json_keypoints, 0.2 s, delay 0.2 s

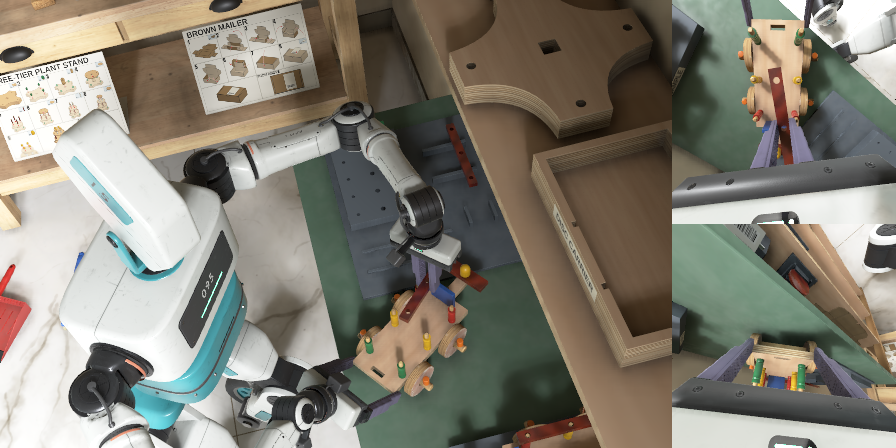R 420 22 61, 31 65 -69, -91 42 0, 110. L 493 215 159, 0 0 -100, -96 27 0, 19. Base. Camera 735 -601 1587, -27 52 -81, 95 30 -12
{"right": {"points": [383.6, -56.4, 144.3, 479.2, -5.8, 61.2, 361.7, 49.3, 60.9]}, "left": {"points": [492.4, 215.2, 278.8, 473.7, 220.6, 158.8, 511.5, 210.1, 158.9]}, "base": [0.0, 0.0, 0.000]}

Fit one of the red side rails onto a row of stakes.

{"right": {"points": [383.5, -56.6, 144.4, 474.5, -4.0, 61.2, 366.1, 46.8, 60.8]}, "left": {"points": [507.4, 132.5, 276.9, 495.4, 138.2, 156.8, 521.8, 126.2, 157.1]}, "base": [-0.1, 0.1, 0.000]}
